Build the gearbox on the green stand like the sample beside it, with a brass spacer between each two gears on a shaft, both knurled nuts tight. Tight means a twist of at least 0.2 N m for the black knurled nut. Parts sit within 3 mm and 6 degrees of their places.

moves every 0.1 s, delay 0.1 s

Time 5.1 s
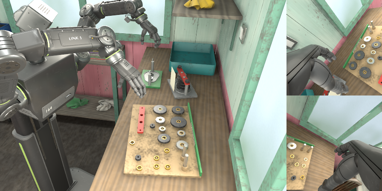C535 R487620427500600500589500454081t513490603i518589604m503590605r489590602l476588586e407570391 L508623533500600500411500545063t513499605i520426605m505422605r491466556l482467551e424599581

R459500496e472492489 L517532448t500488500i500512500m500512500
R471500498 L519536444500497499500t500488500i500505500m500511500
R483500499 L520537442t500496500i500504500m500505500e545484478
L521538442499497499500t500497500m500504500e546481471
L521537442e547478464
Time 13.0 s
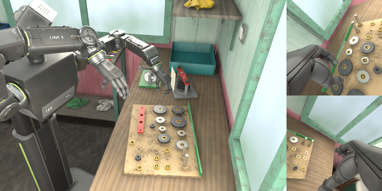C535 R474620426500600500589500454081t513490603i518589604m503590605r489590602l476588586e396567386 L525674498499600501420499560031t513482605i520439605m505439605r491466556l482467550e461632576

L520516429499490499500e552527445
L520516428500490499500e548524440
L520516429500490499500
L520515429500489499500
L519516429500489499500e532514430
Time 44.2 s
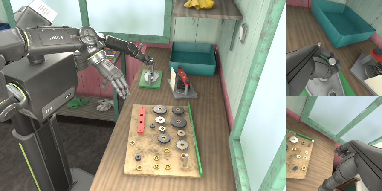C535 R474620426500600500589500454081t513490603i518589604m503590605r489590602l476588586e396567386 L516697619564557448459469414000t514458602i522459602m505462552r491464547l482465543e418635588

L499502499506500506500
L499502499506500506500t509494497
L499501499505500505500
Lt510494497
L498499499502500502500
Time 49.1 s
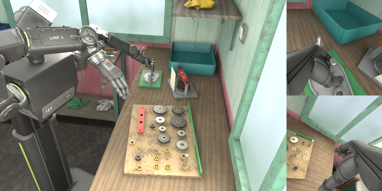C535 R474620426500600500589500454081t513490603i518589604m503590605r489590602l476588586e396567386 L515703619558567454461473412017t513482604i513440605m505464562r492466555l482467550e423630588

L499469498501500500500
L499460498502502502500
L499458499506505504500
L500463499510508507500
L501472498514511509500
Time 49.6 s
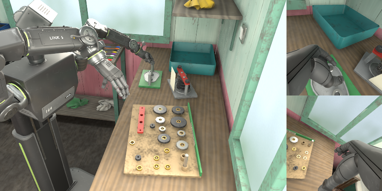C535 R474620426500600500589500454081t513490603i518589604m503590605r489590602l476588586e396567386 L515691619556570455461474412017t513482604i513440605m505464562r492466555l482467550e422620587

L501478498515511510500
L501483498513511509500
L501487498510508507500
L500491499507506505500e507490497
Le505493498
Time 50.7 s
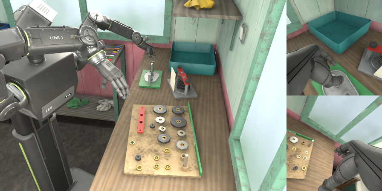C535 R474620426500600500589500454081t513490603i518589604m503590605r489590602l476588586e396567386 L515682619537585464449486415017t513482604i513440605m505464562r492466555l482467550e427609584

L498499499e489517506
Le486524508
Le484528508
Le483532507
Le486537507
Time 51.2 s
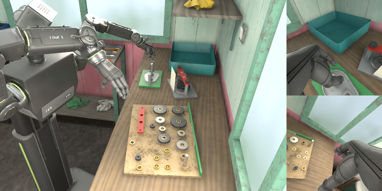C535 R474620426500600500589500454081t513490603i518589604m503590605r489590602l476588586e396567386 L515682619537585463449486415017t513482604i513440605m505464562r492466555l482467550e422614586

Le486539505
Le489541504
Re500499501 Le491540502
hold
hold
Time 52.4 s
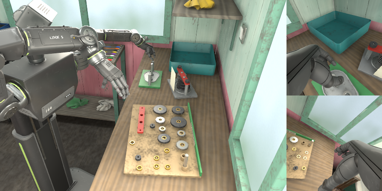C535 R474620426500600500589500454081t513490603i518589604m503590605r489590602l476588586e396567386 L515682619537585464449486415020t513483605i513437606m505464564r492466555l482467550e416633588

Lt500523498i504479498m501452534
Lm501460519
Li503495498m501472503
Li503497499m500487500
hold
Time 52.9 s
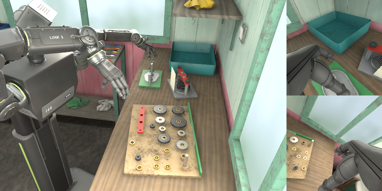C535 R474620426500600500589500454081t513490603i518589604m503590605r489590602l476588586e396567386 L515682619537585464449486415081t513510603i518414605m505417606r492466555l482467550e416633588

L499499496t500496501i501503500m500507500
L500499487501502500500t500491501i500509500m500512500e498501500
L503499474502505500500t500486501i500510500m500511500e497500500
L505500459504508500500t500487500i500507499m500511500e497499499
L507501446504510500500t500489500i500508499m500512500e497496500
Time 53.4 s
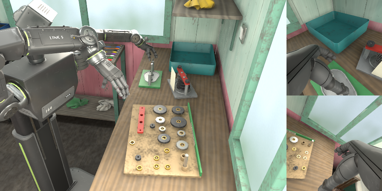C535 R474620426500600500589500454081t513490603i518589604m503590605r489590602l476588586e396567386 L516682616536586464447487416067t513501605i520423606m505421605r492466555l482467550e415633588

L509501437505512501500t500488500i500511500m500512500e500495500
L509502432505513501500t500489500i500511500m500510500e504497501
L510502429506514501500t500496500i500505500m500505500
L510502428506514500500t500497500i500505500m500503500
L510502428506514500500t500500499i500501500
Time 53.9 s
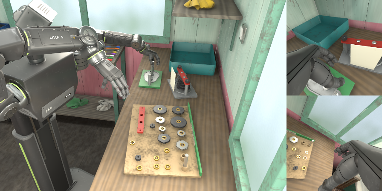C535 R474620426500600500589500454081t513490603i518589604m503590605r489590602l476588586e396567386 L519683594531588465436492424037t513486605i520435606m505437605r492466555l482467550e416632588

L510502428505514501500t500493499i500504499m500504499r500500499l500500499
L510502428505514501500t500498500i500501500m500501500r500500501l501500500
L510501428505514501500t500494499i500504499m500504499r500500499l500500499e532504499
L510501428506514500500t500501500i500500501m500499500r500500501l500500501
L510501428506514500500
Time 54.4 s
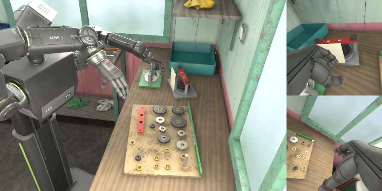C535 R474620426500600500589500454081t513490603i518589604m503590605r489590602l476588586e396567386 L524684566523592467423497437030t513482604i520439605m505440605r492466555l482467550e425631588

L510502428506514500500
L510502428505514501500
L510502428505514501500i500500499
L509502427505514501500
L509501427506513500500
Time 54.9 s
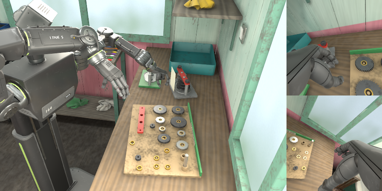C535 R474620426500600500589500454081t513490603i518589604m503590605r489590602l476588586e396567386 L529685534515595472411501455030t513482604i520439606m505439605r492466556l482467551e443632584

L509501427506513500500
L510501428506514500500
L510502428506514501500
L510502428506514501500e553502456
L509502428505514500500e549501452
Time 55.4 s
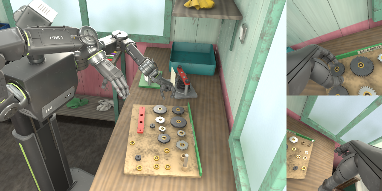C535 R474620426500600500589500454081t513490603i518589604m503590605r489590602l476588586e396567386 L533687505510597478404503472031t513482604i520439605m505439605r492466556l482467551e465634572

L509501428505514500500e546499448
L509501428505513500500
L509501428506513500500
L509502427506514500500
L509502427506514500500
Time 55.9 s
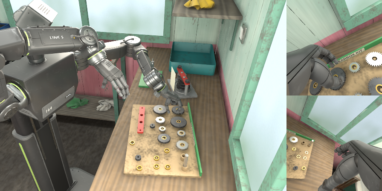C535 R474620426500600500589500454081t513490603i518589604m503590605r489590602l476588586e396567386 L537688476505599484400504491031t513482604i520439605m505439605r492466556l482467551e484634552

L509502427505514500500e525501434
L509502428505514500500e520500433
L509501428505513500500e515498432
L509502429506513500500
L509502431505513500500
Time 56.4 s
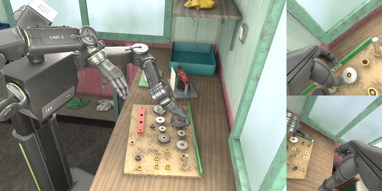C535 R474620426500600500589500454081t513490603i518589604m503590605r489590602l476588586e396566386 L542689447502600492401502511031t513482604i520439605m505439605r492466556l482467551e494634525

L508501436505512500500
L507501445504511500500
L505501457503508500500
L504501469502506500500
L502500483
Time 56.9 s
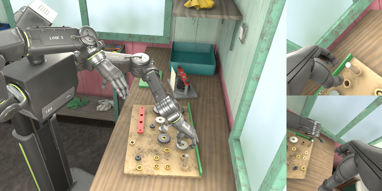C535 R474620425500600500589500454081t513490603i518589604m503590605r489590602l476588586e395567386 L545690423500600499404500527031t513482604i520439605m505439605r492466556l482467551e494636500

hold
hold
hold
hold
L499499500
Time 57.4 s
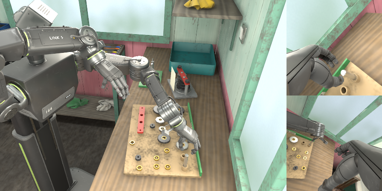C535 R474620425500600500589500454081t513490603i518589604m503590605r489590602l476588586e395567386 L546690418500600500404500530031t513482604i520439605m505439605r492466556l482467551e494636495

hold
L499502500
L500510501
L500518501
L500522501
L499522501
L499519501e498508495
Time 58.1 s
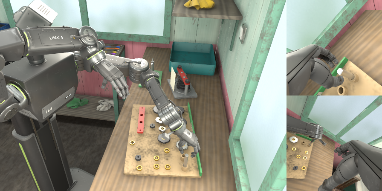C535 R474620425500600500589500454081t513490603i518589604m503590605r489590602l476588586e395567386 L546696418500600500404500530031t513482604i520439605m505439605r492466556l482467551e493639494

L498516501
hold
hold
L499501500
hold
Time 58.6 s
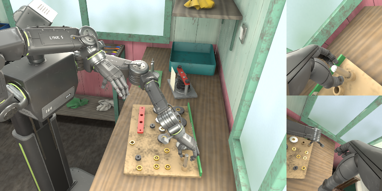C535 R474620425500600500589500454081t513490603i518589604m503590605r489590602l476588586e396566386 L546701418500600500404500530031t513482604i520439605m505439605r492466556l482467551e493641494

hold
Lt500499500i500501500m500501500
Lt500496500i500504500m500504500
hold
Li500504500m500504500
Lt500497500i500504500m500504500
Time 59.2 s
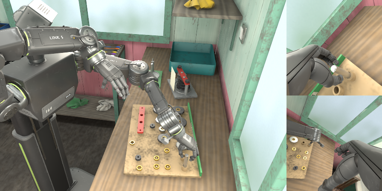C535 R474620425500600500589500454081t513490603i518589604m503590605r489590602l476588586e396566386 L546701418500600500404500530024t513479604i520442605m505443605r492466556l482467551e493641493

Li500504500m500504500
Lt500497500i500504500m500504500
Lt500497500i500504500m500504500
Li500504500m500504500
Lt500497500i500504500m500505500
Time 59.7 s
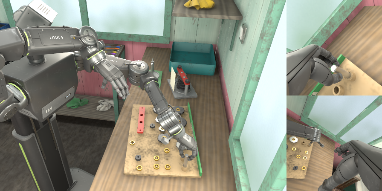C535 R474620425500600500589500454081t513490603i518589604m503590605r489590602l476588586e396566386 L546701418500600500404500530015t513476604i520448605m505448605r492466556l482467551e493641493

Lt500497500i500504500m500505500
Lt500501500i500499500m500505500
L499496501i500499500m500503500
L499492501t501492498i499504499m500502499r500500499l500500499
L499487500t501485496i499508498m500505497r500500497l501500498
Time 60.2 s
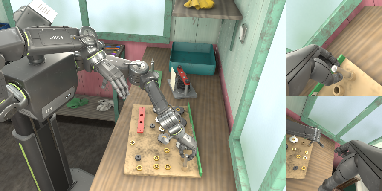C535 R474620425500600500589500454081t513490603i518589604m503590605r489590602l476588586e396566386 L546701418500600500404500530012t513476604i520449605m505454605r492466556l482467550e493641493

L498482500t501490498i499506498m500502498
L498477500t501492498i499508498l501500498
L498473501t502490497i498509497m500501499r500500498l501500498
L498475501t502488496i498510496m500502499r500500498
L499479500t502486495i498511495m500503498r500500498l500500498
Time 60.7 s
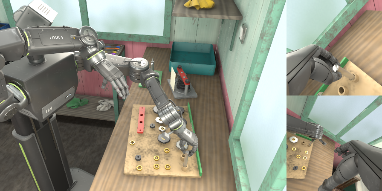C535 R474620425500600500589500454081t513490603i518589604m503590605r489590602l476588586e396566386 L546693418500600500404500530007t512472604i520450606m505456603r492466552l483467547e493638495

L499487500t503484494i498512495m500504498r500500498l500500498
L499493500t503483494i497513495r500500498l500500498
Lr500500498l500500498
Lt504482493i496515494r500500498
Li497517494m500502500r500499498l500499499
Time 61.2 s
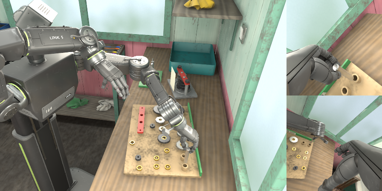C535 R474620425500600500589500454081t513490603i518589604m503590605r489590602l476588586e396566386 L546689418500600500404500530004t512470604i520449606m505459602r492466549l482467545e494636495

hold
hold
hold
L499499501
Li495518492m499500500r499499499l500499499
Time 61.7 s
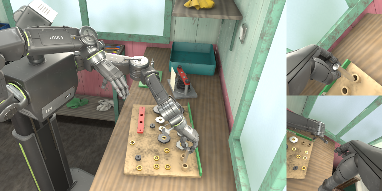C535 R474620425500600500589500454081t513490603i518589604m503590605r489590602l476588586e396566386 L546689418500600500404500530003t512470603i522450606m505460603r492466548l482466544e494636495

hold
hold
L498500502499500499500t507483493r500499499
L498502502497500498500t508484494m500504498
L498503503496500497500
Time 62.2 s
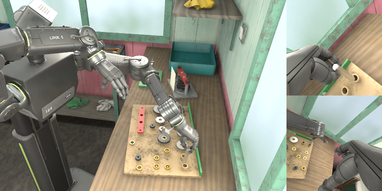C535 R474620425500600500589500454081t513490603i518589604m503590605r489590602l476588586e396566386 L546689419500600500404500530001t510469603i524451606m504460603r491464547l482465543e494636495

L498503502496500497500
L497504502496500497500
L497504502496500497500t509483494i493518492
L498504502495500498500
L498503502496500498500e501501505
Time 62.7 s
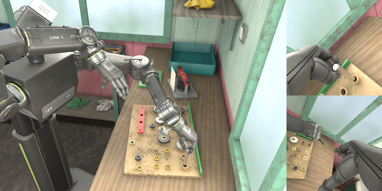C535 R474620425500600500589500454081t513490603i518589604m503590605r489590602l476588586e396566386 L546691419504600494405506529000t511470603i525451606m504462602r491464547l482465543e494637499

L498501502497500498500t509483493i491518491
L498500501
hold
Lt510483493i493518492
hold
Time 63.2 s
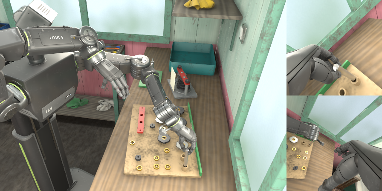C535 R474620426500600500589500454081t513490603i518589604m503590605r489590602l476588586e396567386 L546692419506599491405509529001t513470604i523451606m504462602r491464547l482465543e495638501

hold
L499499501
L499499503
L499500504
L499501503
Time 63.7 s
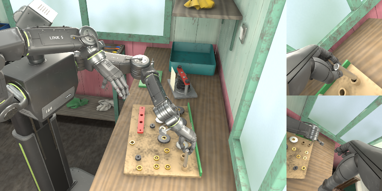C535 R474620425500600500589500454081t513490603i518589604m503590605r489590602l476588586e396567386 L546692420506599491405509529002t516471604i523450606m504463601r491464547l482465543e495638501

L499502502
L499502501
L499503501
L498503500
L498504500
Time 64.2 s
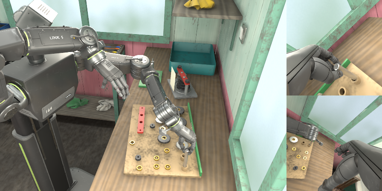C535 R474620425500600500589500454081t513490603i518589604m503590605r489590602l476588586e396567386 L546694420506599491405509529002t516471604i523450606m504463601r491464547l482465543e495638502

L498505499
L499507499
L499499500
L499498501
Lt505483493i494519492
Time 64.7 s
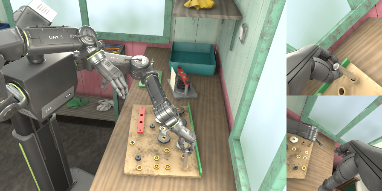C535 R474620426500600500589500454081t513490603i518589604m503590605r489590602l476588586e396567386 L546694420506599490405509529002t516471604i523449606m504463601r491464547l482465543e494639502

hold
hold
hold
Lt503483494
L499498501
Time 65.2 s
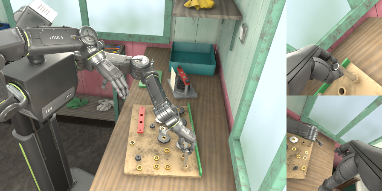C535 R474620426500600500589500454081t513490603i518589604m503590605r489590602l476588586e396567386 L546694420506599491405509529003t518471604i520449606m504463601r491464547l482465543e495639502

hold
L500499502t501482493i497519492
hold
L499501501
L499502500
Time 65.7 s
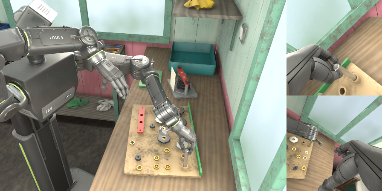C535 R474620426500600500589500454081t513490603i518589604m503590605r489590602l476588586e396567386 L546694421506599491405509529002t515471604i523450606m504463601r491464547l482465543e495639502

L498503500
L498503499t506483493i493519491
L498504499
L498505499
L498506498
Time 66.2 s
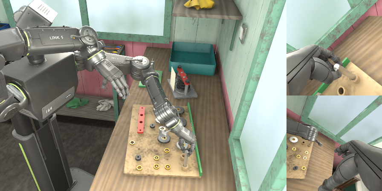C535 R474620426500600500589500454081t513490603i518589604m503590605r489590602l476588586e396567386 L546696421506599491405509529000t513470604i526452605m504463601r491464547l482465543e494640502

L498506498t508483494
L498505498
L499505498
L499505498t509483493
L499506499
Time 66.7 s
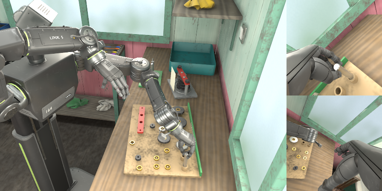C535 R474620426500600500589500454081t513490603i518589604m503590605r489590602l476588586e396567386 L546699420506599491405509529000t513470604i526452605m504463601r491464547l482465543e494641501

L498505499
L498504500
hold
hold
L499501500
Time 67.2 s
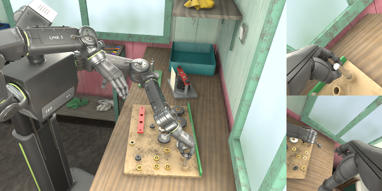C535 R474620426500600500589500454081t513490603i518589604m503590605r489590602l476588586e396567386 L546700420506599491405509529000t513470604i527452605m504463601r491464547l482465543e494642500

hold
hold
Lt505491497i493509497
Lt500501500i500501500
L499500500i501500500m500499500
Lt500502500i501500499m500498500
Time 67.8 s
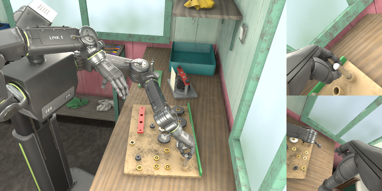C535 R474620426500600500589500454081t513490603i518589604m503590605r489590602l476588586e396567386 L546700419506599491405509529002t513471604i527450606m504463601r491464547l482465543e494643500

L499499499501500501500t501502500i500498499m500497500
L498499498502500502500t501503500i500497499m500495501
L498499498503500502500t500509500i497491499m500485503r500500501l501502502
L498500497504501502500t500511500i496490500m501481503r500502505l500502505
L498500497505501503500t499507501i495493501m501484503r500501504l500501504
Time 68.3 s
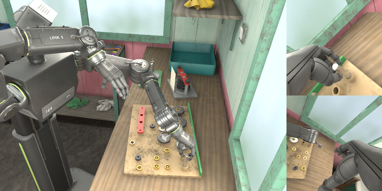C535 R474620426500600500589500454081t513490603i518589604m503590605r489590602l476588586e396567386 L546701419504600493405506529017t513477604i526444605m504452603r492464547l482466544e494642499

L498500497505500503500r500501506l500500502
L498500497504500503500i497500500m500496501l500500501
L498500497504500502500r500501504l500500501
Lr500500502
Lr500500501l501500501
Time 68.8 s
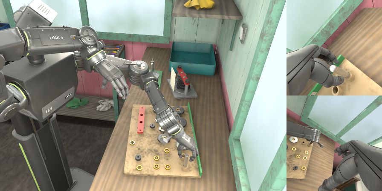C535 R474620425500600500589500454081t513490603i518589604m503590605r489590602l476588586e396567386 L545701418500600499405501530030t512482605i521440605m505440605r492466555l482467548e493642495

Ll501500501
Ll500500501
Ll500500502
hold
L499499501t500493499i500505500m500505500
L500499502i500511500m500511500
